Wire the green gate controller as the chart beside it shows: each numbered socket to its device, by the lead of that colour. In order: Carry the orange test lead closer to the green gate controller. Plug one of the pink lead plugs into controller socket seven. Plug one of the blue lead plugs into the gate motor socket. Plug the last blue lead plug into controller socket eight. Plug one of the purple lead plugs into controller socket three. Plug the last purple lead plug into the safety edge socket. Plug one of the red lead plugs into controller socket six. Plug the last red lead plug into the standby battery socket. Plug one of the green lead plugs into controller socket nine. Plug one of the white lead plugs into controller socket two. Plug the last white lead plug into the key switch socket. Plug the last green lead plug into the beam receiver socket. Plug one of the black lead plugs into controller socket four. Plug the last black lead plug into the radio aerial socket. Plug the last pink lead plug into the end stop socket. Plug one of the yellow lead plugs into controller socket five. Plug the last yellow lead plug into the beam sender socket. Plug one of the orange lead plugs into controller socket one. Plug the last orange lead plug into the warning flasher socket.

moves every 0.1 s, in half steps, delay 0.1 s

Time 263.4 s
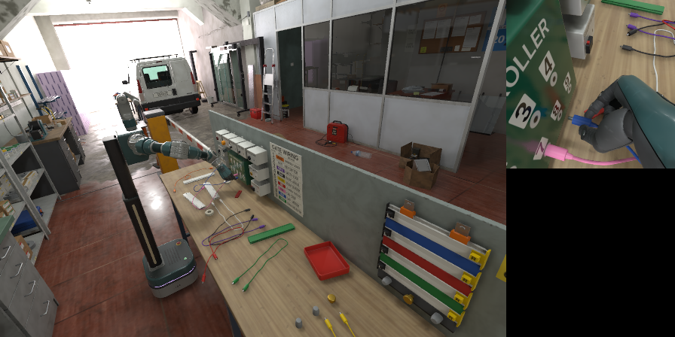C526 R449701632542582538542519412003t516534624i516558625m507545563r490543556l478542551e385617572

hold
hold
hold
R500500502
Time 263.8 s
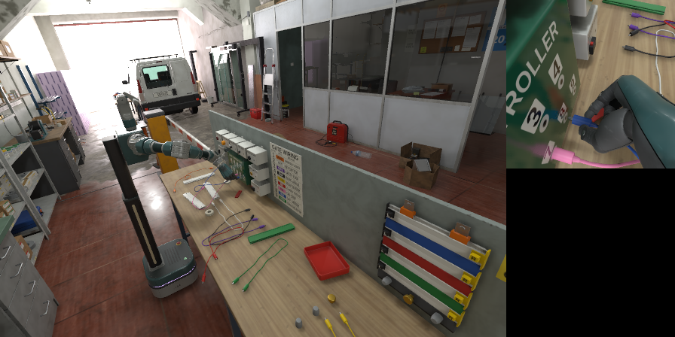C526 R451701633542582538542520411003t516534623i516558625m507545563r490543556l478542551e386617574

R503500504t501508498i501493498
R503500504t501507498
R503498504i501494498
R503498504t501506499r500500501
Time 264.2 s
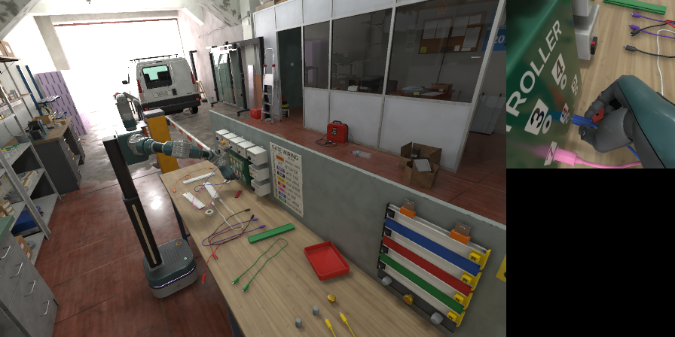C526 R452701633542582538542519411003t516534624i516559625m507545563r490543556l478542551e387618575

Rm500500501
hold
R501498504t501508498i501493498
Rt501509497i501492497
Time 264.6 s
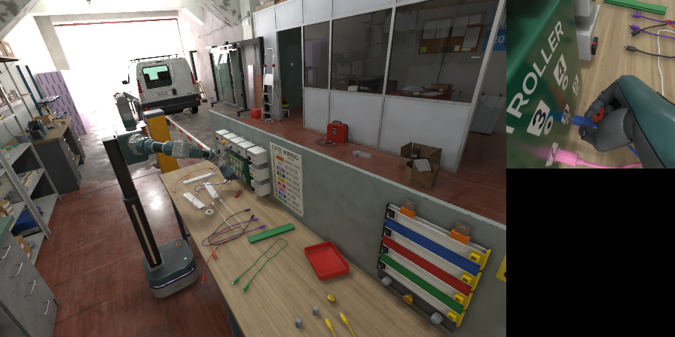C526 R452701633542582538542519411003t515534624i516559625m507545564r490543557l478542551e387618575

R501498504t502510497i502490497m500500499r500500499
R501498504t503511496i502489496
Rt503512496i502487496
Rt503513496i502486495
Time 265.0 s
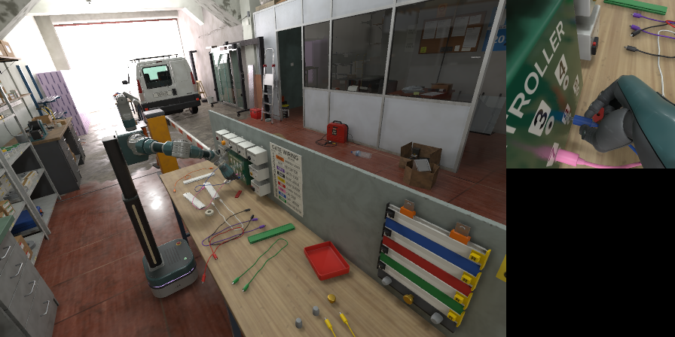C526 R452701633542583538542519411002t515535623i516559625m507545563r490543556l478542551e387618575

hold
R501498504502498500500
R501498504508500499500
R500500502514504500500
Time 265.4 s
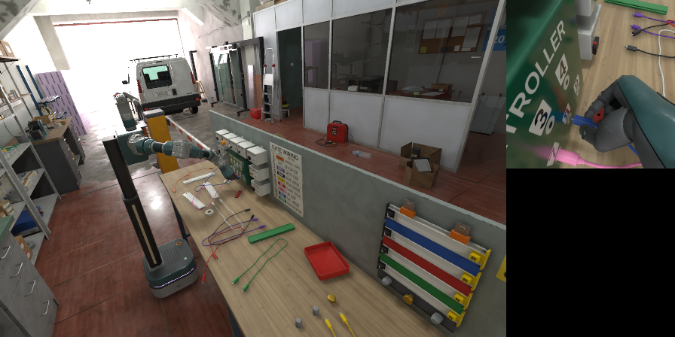C526 R452701634542582539542520412002t514535624i516559625m507545563r490543556l478542551e387618575

R500500502516506499500
R503502504516506499500
hold
hold
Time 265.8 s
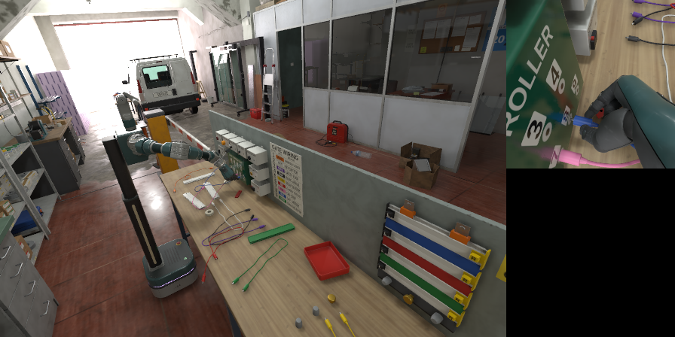C526 R452702634543578545539529413002t514535623i516558625m507545563r490543556l478542551e386619573

R501496504
hold
R501496504500500498500t505514496
R501498506496500491500t505514495i502485494
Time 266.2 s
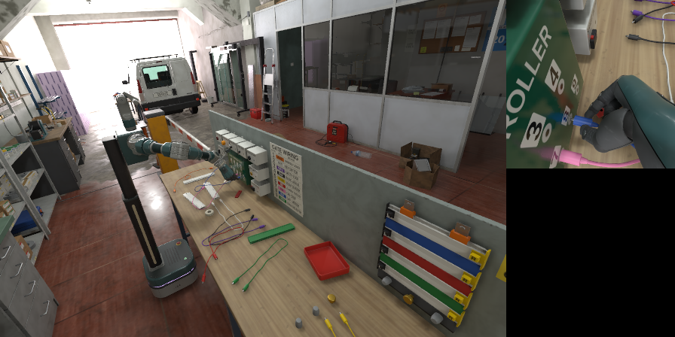C526 R452701634543578545539530413002t514535623i516558625m507545563r490543556l478542551e385619572

R499500508491500485500t505515495
R499500508489500482500
R501500508489502482500
R501500506494500487500
